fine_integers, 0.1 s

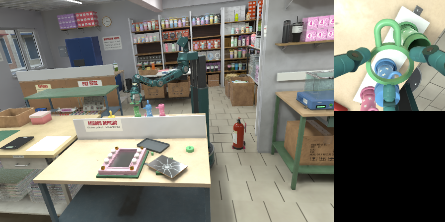R 703 107 213, 5 -8 -100, -58 -82 4, 59, tips 0 -36 152, 33 19 152, -33 19 152. Base. Camera 1219 2083 827, -37 -86 -35, -90 42 -9
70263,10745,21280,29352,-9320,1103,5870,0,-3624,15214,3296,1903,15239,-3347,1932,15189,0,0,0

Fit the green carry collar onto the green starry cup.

70183,7538,19464,27772,-13918,483,4370,0,-2550,14873,1990,1199,14851,-1847,1432,14789,-1,0,1
